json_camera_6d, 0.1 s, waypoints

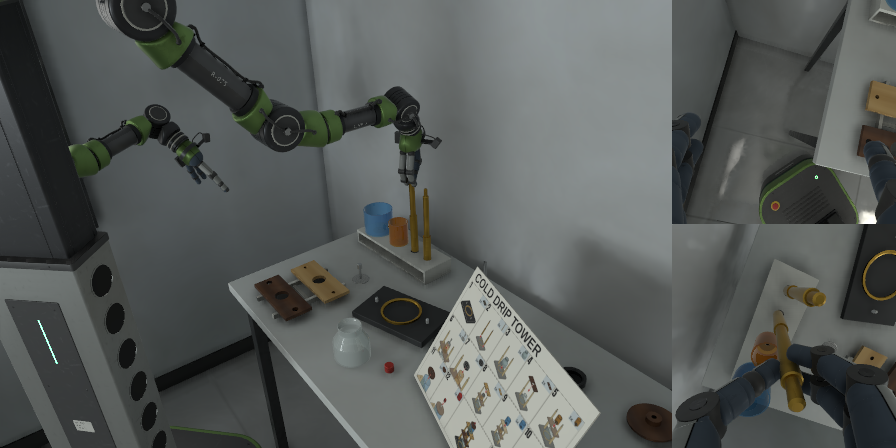R 209 -122 1615, 7 90 43, -47 41 -78, 2, tips 0 -9 144, 12 11 146, -12 9 146. L -369 -123 1745, 43 66 61, 64 25 -73, 126, tips 0 75 145, 12 -74 147, -12 -74 147. Base. Camera 1690, -10 -87 -48
{"right": {"position": [0.209, -0.122, 1.615], "rotation": [0.881, 0.150, -0.449, -0.469, 0.408, -0.783], "gripper": 0.002, "thumb": [0.000, -0.009, 0.144], "index": [0.012, 0.011, 0.146], "middle": [-0.012, 0.009, 0.146]}, "left": {"position": [-0.369, -0.123, 1.745], "rotation": [0.635, -0.705, 0.315, 0.640, 0.252, -0.726], "gripper": 0.126, "thumb": [0.000, 0.075, 0.145], "index": [0.012, -0.074, 0.147], "middle": [-0.012, -0.074, 0.147]}, "base": [0.000, 0.000, 0.000]}

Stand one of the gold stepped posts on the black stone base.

{"right": {"position": [0.200, -0.141, 1.582], "rotation": [0.882, 0.150, -0.447, -0.467, 0.410, -0.783], "gripper": 0.000, "thumb": [0.000, 0.014, 0.130], "index": [0.012, -0.009, 0.137], "middle": [-0.012, -0.008, 0.137]}, "left": {"position": [-0.369, -0.123, 1.745], "rotation": [0.634, -0.706, 0.314, 0.640, 0.252, -0.726], "gripper": 0.126, "thumb": [0.000, 0.075, 0.145], "index": [0.012, -0.074, 0.147], "middle": [-0.012, -0.074, 0.147]}, "base": [0.000, 0.000, 0.000]}
